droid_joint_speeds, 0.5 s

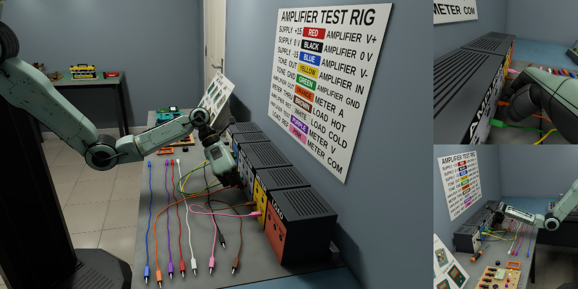R joints -45 28 84 -38 -90 102, 641 375 54, 36 32 -88, 59 -81 -5, 2, tips 18 42 148, 21 71 151, 8 55 75, -13 51 68. Torso joints 571. Base. Camera 944 -334 576, -44 78 -44, 87 49 1

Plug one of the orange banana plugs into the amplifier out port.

[-0.02, -0.45, 0.37, -0.10, 0.51, 0.50, 0.99, 0.002, -0.007, 0.000, 0.002, -0.008, -0.002, 0.000, -0.004, 0.028, 0.000, -0.006, 0.024, 0.000, 0.000, 0.000, 0.000]
